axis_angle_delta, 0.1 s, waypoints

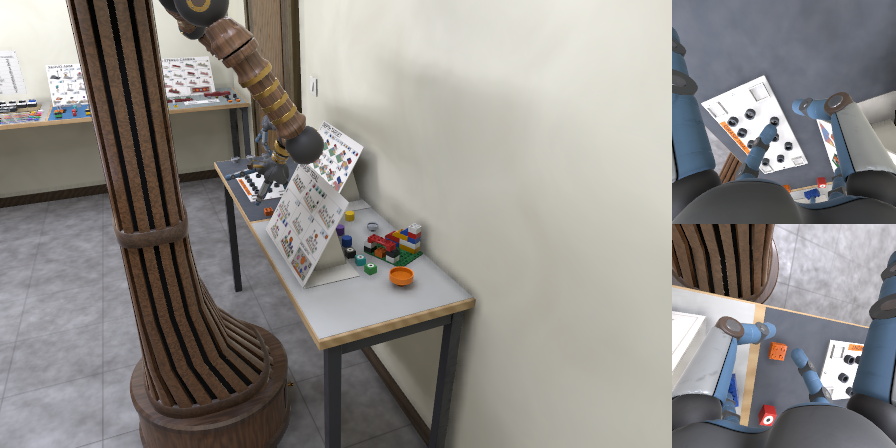R 292 196 80, -37 23 -90, 51 86 0, 40, tips 0 -30 179, 146 0 158, 0 29 178, -148 0 155. L 483 622 119, 0 0 -100, 92 38 0, 40, tips 0 30 179, 146 0 157, 0 -30 178, -146 0 157. Base. Camera -114 -1546 864, 34 82 -45, 92 -38 0

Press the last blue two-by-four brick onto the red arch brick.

right position: -2.0 0.2 -0.1; rotation: 0.45 0.83 -0.34 1.0; thumb: 0.0 0.0 0.0; index: 0.0 0.0 0.0; middle: 0.0 0.0 0.0; ring: 0.2 -0.1 0.2
left position: 0.0 0.0 0.0; rotation: -0.48 -0.31 0.82 0.7; gripper: 4.0; thumb: 0.0 0.0 0.0; index: -0.1 0.0 0.0; middle: 0.0 0.0 0.0; ring: 0.0 0.0 0.1
base: 0.0 0.0 0.0
